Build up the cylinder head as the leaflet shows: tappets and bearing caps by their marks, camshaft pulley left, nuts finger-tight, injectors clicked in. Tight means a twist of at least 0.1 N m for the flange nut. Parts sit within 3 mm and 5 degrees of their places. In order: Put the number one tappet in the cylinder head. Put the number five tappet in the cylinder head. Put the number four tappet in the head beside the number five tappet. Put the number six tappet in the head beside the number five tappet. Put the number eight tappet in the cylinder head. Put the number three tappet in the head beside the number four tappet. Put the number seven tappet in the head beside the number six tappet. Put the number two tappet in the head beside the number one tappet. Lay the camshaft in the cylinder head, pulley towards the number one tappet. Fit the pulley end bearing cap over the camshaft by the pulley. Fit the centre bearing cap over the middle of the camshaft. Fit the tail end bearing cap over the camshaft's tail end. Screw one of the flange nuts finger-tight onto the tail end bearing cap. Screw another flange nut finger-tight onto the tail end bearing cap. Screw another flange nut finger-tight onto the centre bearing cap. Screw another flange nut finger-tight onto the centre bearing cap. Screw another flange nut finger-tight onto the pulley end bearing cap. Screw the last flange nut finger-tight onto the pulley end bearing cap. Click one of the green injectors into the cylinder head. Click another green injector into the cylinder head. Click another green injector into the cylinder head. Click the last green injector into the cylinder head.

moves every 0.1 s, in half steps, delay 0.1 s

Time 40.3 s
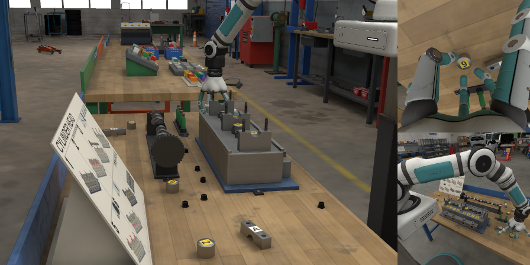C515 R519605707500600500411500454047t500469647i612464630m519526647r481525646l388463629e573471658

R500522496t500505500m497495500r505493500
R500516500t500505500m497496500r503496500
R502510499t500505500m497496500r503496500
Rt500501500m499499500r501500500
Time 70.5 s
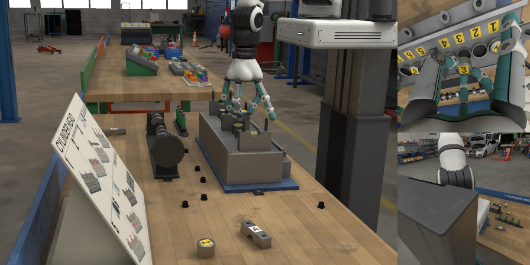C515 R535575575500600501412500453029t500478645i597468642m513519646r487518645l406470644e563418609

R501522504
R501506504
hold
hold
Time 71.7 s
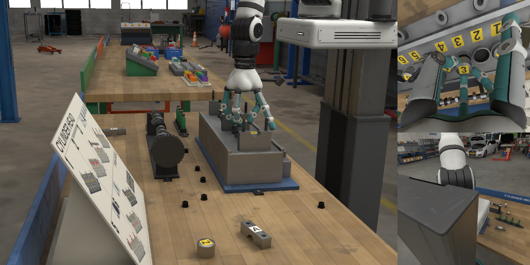C515 R535580576500600500412500453029t500478645i597468642m513518646r487518645l406470644e560422605

Ri504499497l496498497
Ri504499497l494498496
Ri504499496l494498495
Ri504499496l494499496
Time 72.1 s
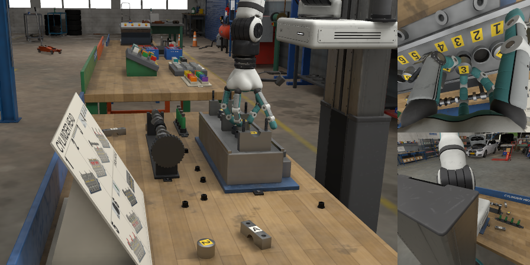C515 R535580576500600500412500453029t500478645i601467639m513519646r487518645l402468640e560422605

Ri506498495l494499495
hold
hold
R501502502
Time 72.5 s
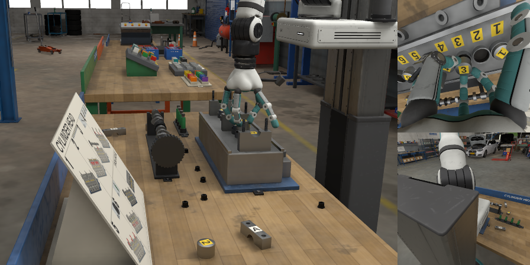C515 R535580576500600500412500453029t500478645i606466634m513519646r487518645l395466635e560422605

R501510504
R501516504
R501518502
R503516501
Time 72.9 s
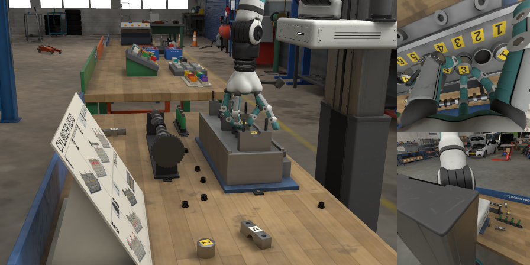C515 R535582576500600500412500453029t500478645i608465633m513519646r487518645l394466634e559424604

R503512501
hold
hold
Ri504499496r508489493l495498495
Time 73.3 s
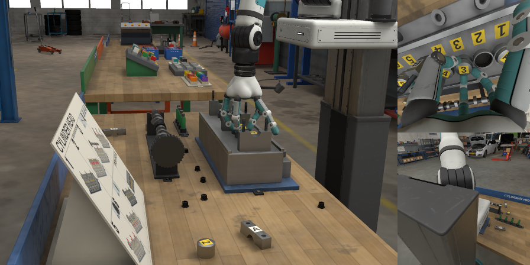C515 R535585576500600500412500453029t500478645i608465633m513519646r487518645l394466634e558426602

hold
R501500504t500514493i503499498m492489494r506491495l497499497
Rt500505498i499500501m497496498r502497499l502501502
Rt500499500i497501503m500501500r500500501l503501503
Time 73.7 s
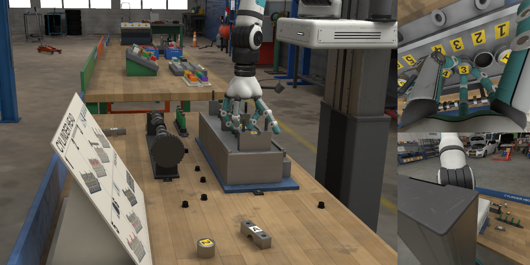C515 R535585576499600500412499453029t500478645i611464630m513519646r487518645l390465631e558426602

Rm500501500r499501500
Rt500500499
Rt500500499m500501499r499501500
Rt500498500m502502500r498502500
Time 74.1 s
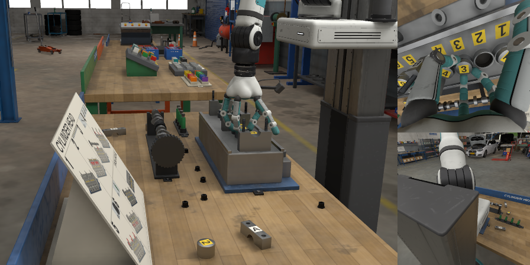C515 R535585576499600500412499453033t500476646i609465632m514520646r486519646l393465633e558426602

Rt500494500i501500499m504505500r496505500l498499499
Rt500494501i503499498r496505501l497499498
Ri504499497l497499498
R501494502i503499498l497499497
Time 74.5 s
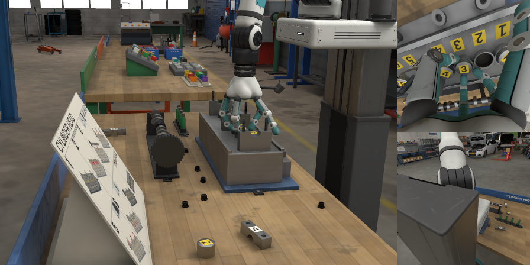C515 R535585576500600500412500453042t500471646i609465632m517524646r483523646l391465632e558426602

R501476502i501499499
R500454506t500499500r500501500l498499498
R492428518
R478414534i502500498
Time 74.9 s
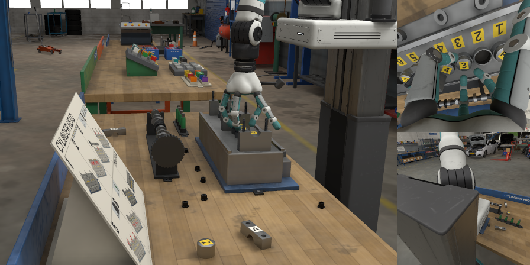C515 R535582576500600500412500453046t500469646i613463630m518525646r482525646l389464630e560423605

R462424554l499500500
R450446574i503499497
R441470583
R439488589
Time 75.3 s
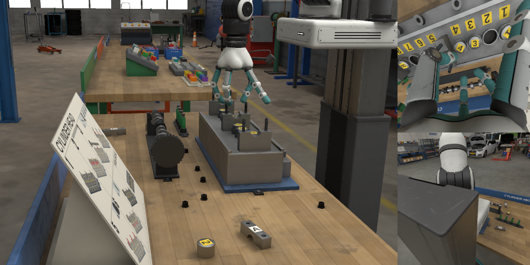C515 R527565587500600499412499453047t500468646i611464631m518525646r482525646l386463628e563412619

R439502589502498499500
R440510590
R439516589
R439520589
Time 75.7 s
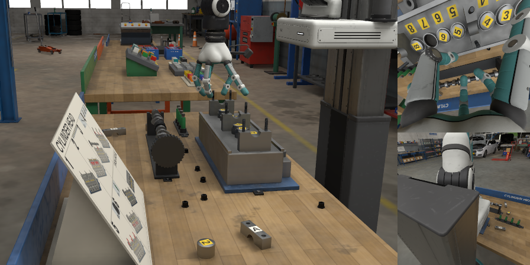C515 R514565605501600500412500452047t500468646i612464630m518525646r482525646l387464629e556412629

R440522590
R440522590501498502500
R439520589
R439520589
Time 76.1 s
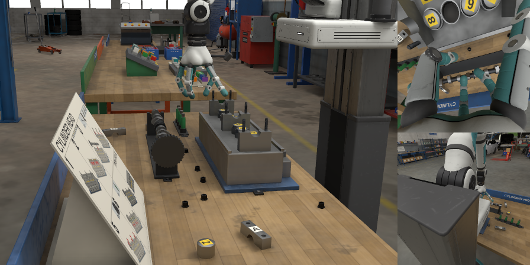C515 R500569624501600500412500452047t500468646i612464630m518525646r482525646l387464629e546417638

R439522589
R441522588
R441520588
R439520589501498502500
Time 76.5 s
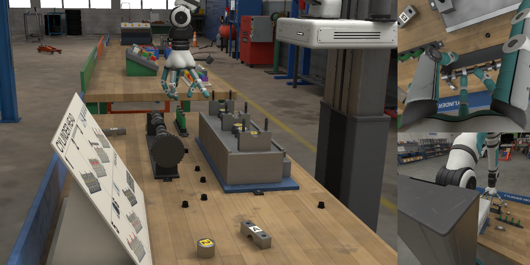C515 R487574643500600499413500452047t500468646i612464630m518525646r482525646l387464629e537423648

R439520589
R441522588
R442528585
R443536583
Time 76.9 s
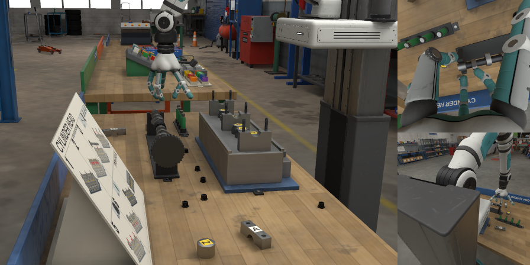C515 R473579662500600499413500451047t500468646i612464630m518525646r482525646l387464629e530432658

R445548578
R453560570
R466574553503498501500
R479578535
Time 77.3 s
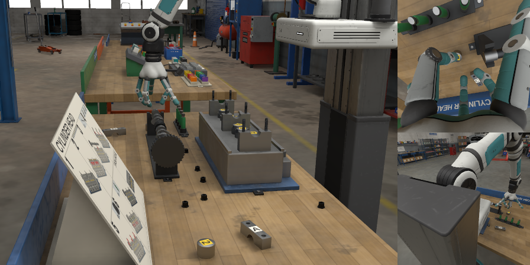C515 R461590679500600499413500451047t500468646i612464630m518525646r482525646l387464629e523446668

R489566517
R498544505
R502522499
hold
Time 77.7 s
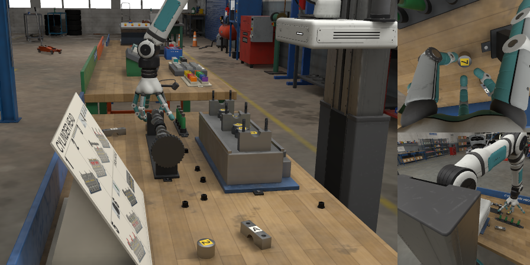C515 R458604684500600500413500450047t500468646i612464630m518525646r482525646l387464629e518459671

hold
hold
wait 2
R503498497
hold
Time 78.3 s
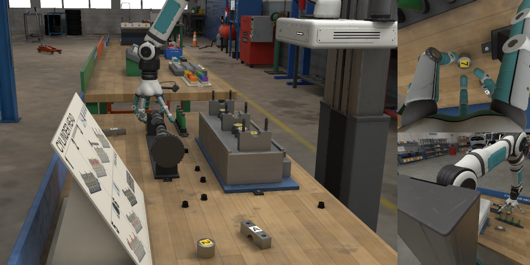C515 R458605683500600500413500450047t500468646i612464630m518525646r482525646l387464629e518460671

hold
hold
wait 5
R502510499t500502500i501500499m499498500r501498500
R500522500t500506500m497495500r503495500
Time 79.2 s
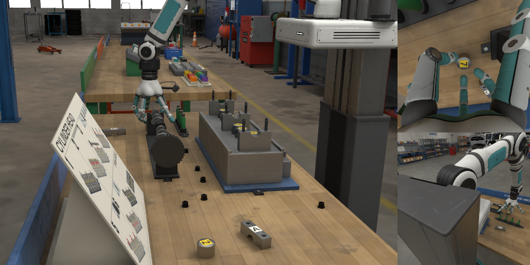C515 R458605683500600500413500450047t500468646i612464630m518525646r482525646l387464629e518460671

R500524500t500509500m495493500r505492500
R501518502498500501500t500502499m499499499r501498499
R504510500t500508496i499500500m496494497r505493497l502500502
Rt500502500i502499498m499499500r501500500l501500500
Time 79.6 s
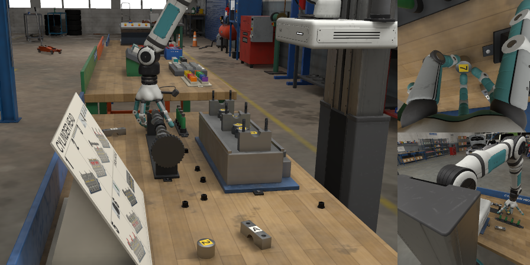C515 R458609683500600500413500450035t500475646i611464631m515521646r485520647l387464629e517464671

R502498499t500499501m499498501r499502501
Rt500503499i503499497m498498499r502497499l501500500
Rt500512493i499500501m494491494r507490494l504501504
R502494499t500513493i495502505m494491494l505502504
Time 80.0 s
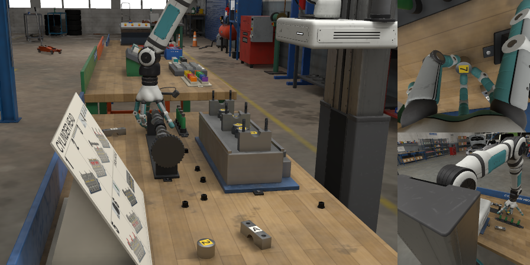C515 R458610683500600500413500450033t500476646i611464631m514520646r485520646l389464630e517464671

R502476499t500511494i493502506m495492495r506492495l506502505
R506452498t500512495i493502505m494492496r507491496l506502505
R516426490500502500500i494502504l506502504
R528410479t500513494i496502503m493491495r507490495l506502504
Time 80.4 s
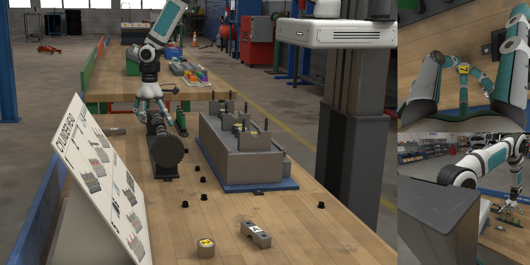C515 R458605683500600500413500450030t500477645i604466637m514519645r487518645l395466635e518460671

R543408465500504500500t500515492i494502504m492489494r508488493l506502504
R556416454t500516490i494502504m491487492r509487491l507502504
R564428447499504498500t500517490i496501503m490487492r510486491l507502504
R568438443499504498500i497501501l507502504
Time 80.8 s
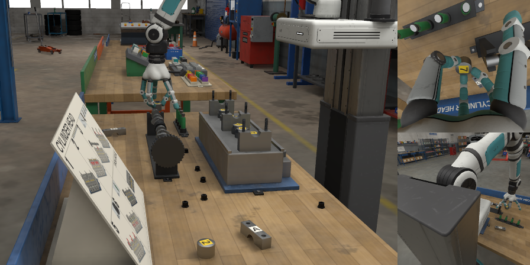C515 R467587676499600500412499452029t500478645i597468641m514519645r487518646l402468640e525441666

R573446439499504498500i499500500l506502503
R577450437500504500500i501500499l505502503
R579454437500504500500i498501501
R579454437499504498500
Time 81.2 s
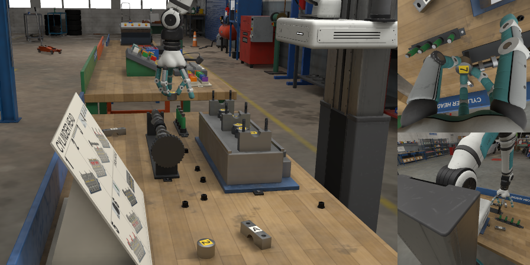C515 R482575663499600500411500455029t500478645i595469643m513519645r487518646l409470644e535425659

R577456437499506498500
R577456437i497501501
R579460437499504498500
R581464436499504498500
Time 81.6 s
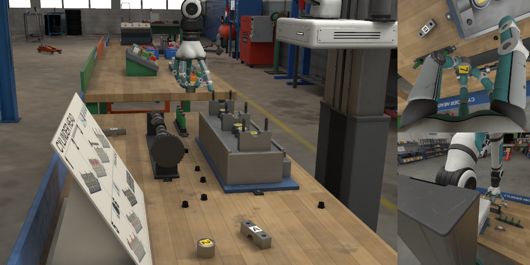C515 R496567651499600500409500458029t500478645i593470644m513519645r487518646l411471645e548414651

R583474435497504499500i498500501r509487492
R583488435497504499500
R576514440499504498500
R565538446
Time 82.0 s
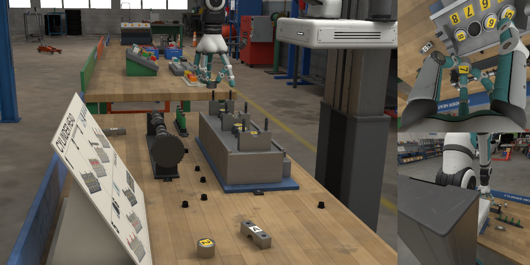C515 R516560635500600500408500461029t500478645i590471645m513519645r487518646l411471645e560406644

R546564464500502500500
R527578480498502501500
R512568493
R504546500
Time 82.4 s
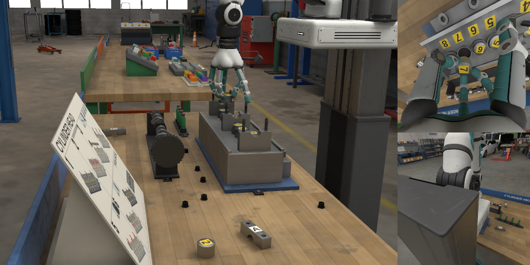C515 R526571626500600501407500463029t500478645i589471645m513519645r487518646l411471645e553412636

R503522503
R505506502
hold
hold
